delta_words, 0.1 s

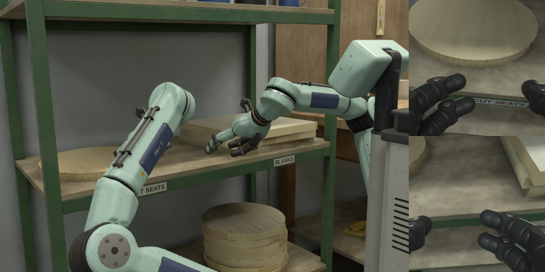R 71 279 1235, -43 62 65, 88 11 47, 58, tips 0 -68 177, 15 12 175, -15 12 174. L -197 279 1100, -44 63 64, 77 -11 63, 64, tips 0 68 176, 15 -23 178, -15 -13 175. Camera 1162, 0 19 98, 100 3 0

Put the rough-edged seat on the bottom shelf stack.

R left 36 up 17 away 4 tipaway 1 ccw 2 tipleft 1 close 1t500500500i500500500m500500500 L left 45 up 17 away 3 tipaway 1 ccw 2 tipleft 1 open 1t500500500i500500500m500500500
